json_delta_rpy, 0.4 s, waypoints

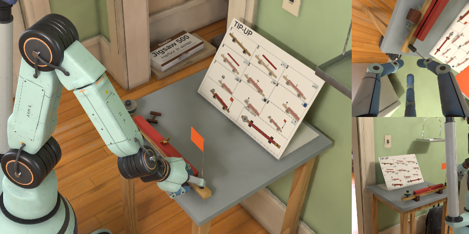R 364 -132 132, 64 19 -74, 71 21 67, 35, tips 0 -25 147, 22 12 147, -22 13 147. Base. Camera 1 -1025 1274, 24 69 -68, 94 -33 0

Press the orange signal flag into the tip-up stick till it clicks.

{"arm": {"position": {"x": -3.2, "y": -9.0, "z": 11.8}, "rotation": {"roll": 0.0, "pitch": 0.1, "yaw": 0.0}, "grip": 0.25, "thumb": {"thumb_x": 0.0, "thumb_y": 0.7, "thumb_z": -0.6}, "index": {"index_x": 0.6, "index_y": 0.5, "index_z": 0.1}, "middle": {"middle_x": -0.5, "middle_y": -0.1, "middle_z": 0.2}}}
